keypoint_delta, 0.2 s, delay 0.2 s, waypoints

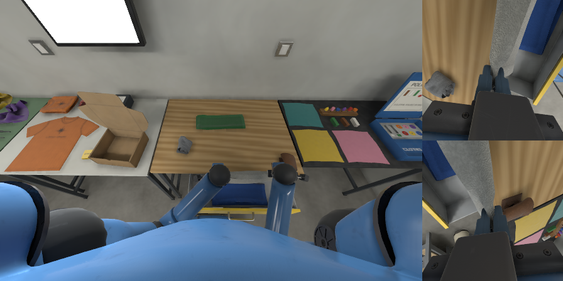R 325 678 258, 29 89 35, 0 -36 93, 9. L 29 680 256, 0 93 37, 0 37 -93, 9. Base. Head 0 56. Camera 1602, 0 83 56, 100 0 0

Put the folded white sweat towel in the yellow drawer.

R500552485501496507501502492 L500551484500497505500501497 B501500500
